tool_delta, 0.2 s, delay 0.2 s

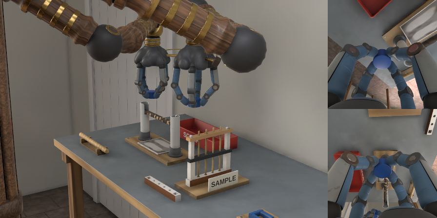R 96 454 1667, 0 100 0, -98 0 22, 31, tips 0 -24 178, 25 0 178, 0 27 178, -26 1 178. L -46 508 1973, -1 100 -1, 63 0 -77, 31, tips 0 24 178, 25 -2 179, 0 -26 179, -25 1 178. Base. Camera 676, 0 28 96, 100 0 0

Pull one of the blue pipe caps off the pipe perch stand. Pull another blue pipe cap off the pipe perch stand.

R555423495500501500486t500527484i463500475m499461474r538499475 L550470577500501526485t500465475i448503457m500553457r552498458 B500500500
